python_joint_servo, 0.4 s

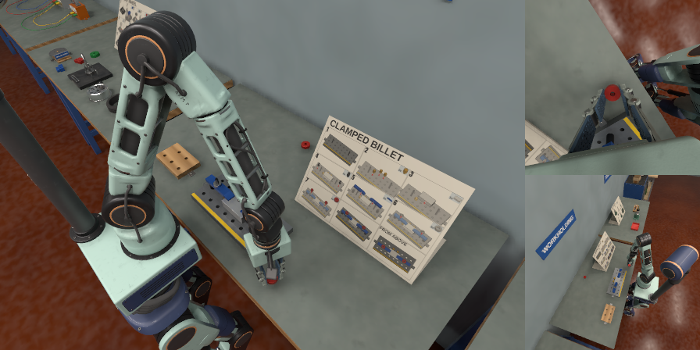R joints 31 21 -25 140 25 22 -146, 208 -247 52, 0 0 -100, -93 36 0, 32. Torso joints 407. Base. Camera -43 -572 869, 43 54 -73, 73 -68 -7
arm.servo_j([0.541, 0.374, -0.436, 2.452, 0.432, 0.377, -2.552])
arm.gripper.move(0.032)
torso.move(0.407)
base.move(0.000, 0.000, 0.000)

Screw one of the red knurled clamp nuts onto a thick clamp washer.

arm.servo_j([0.253, 0.168, -0.480, 2.492, 0.165, 0.507, -2.387])
arm.gripper.move(0.000)
